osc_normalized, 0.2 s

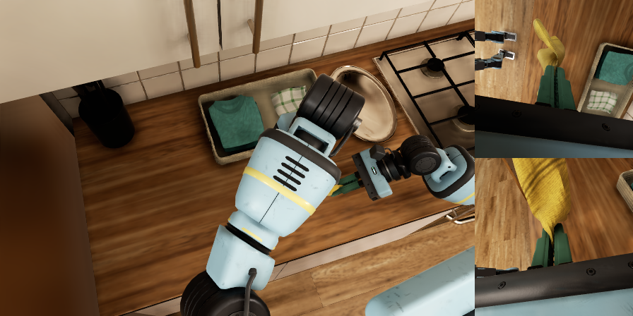R 491 -3 1094, 3 86 -51, 100 -4 0, 4. L 489 158 1315, -1 21 -98, 100 0 -1, 2. Base. Camera 265 317 1944, 40 -13 -91, -29 -96 1

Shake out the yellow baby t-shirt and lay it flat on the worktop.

[-0.002, 0.055, -0.038, 0.043, 0.001, -0.001, 0.97, 0.000, 0.000, 0.000, 0.000, 0.000, 0.000, 1.00, 0.000, 0.000, 0.000]
